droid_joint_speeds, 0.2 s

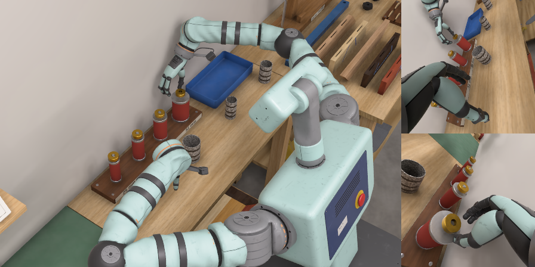R joints 98 62 -75 70 147 -77 -31, 644 -194 133, -1 1 -100, 25 97 1, 33, tips 13 16 105, 18 61 105, 4 62 105. L joints 87 75 -52 140 101 -77 62, 420 101 162, 0 0 -100, -65 76 0, 69, tips 12 2 104, 18 -80 106, 3 -80 106. Torso joints 132. Base. Camera -168 884 1350, 38 -58 -72, -82 -57 3

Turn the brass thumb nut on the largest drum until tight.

[-0.04, 0.30, 0.00, 0.70, -0.22, 0.31, 0.26, 0.57, 0.000, 0.000, 0.000, 0.000, 0.007, 0.001, 0.000, 0.000, 0.000, 0.01, 0.00, 0.00, 0.01, 0.00, -0.01, 0.02, 0.14, 0.000, 0.000, 0.000, 0.000, 0.000, 0.000, 0.000, 0.000, 0.000, -0.001, 0.000, -0.001, 0.00]
